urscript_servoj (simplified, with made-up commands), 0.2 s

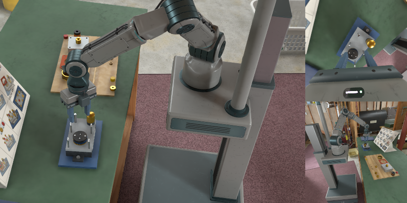R joints -71 42 -48 104 39 52 51, 468 295 138, 0 0 -100, -72 -69 0, 51. Torso joints 511. Base. Camera 195 1416 1286, 2 -73 -68, -99 -10 8
servoj([-1.2334, 0.7279, -0.8424, 1.8191, 0.6848, 0.9104, 0.8823])
rq_move(137)
set_torso([0.511])
set_base([0.000, 0.000, 0.0000])

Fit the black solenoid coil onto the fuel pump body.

servoj([-1.1716, 0.6656, -0.8803, 1.8723, 0.6492, 0.9158, 0.7698])
rq_move(144)
set_base([0.000, 0.000, 0.0001])
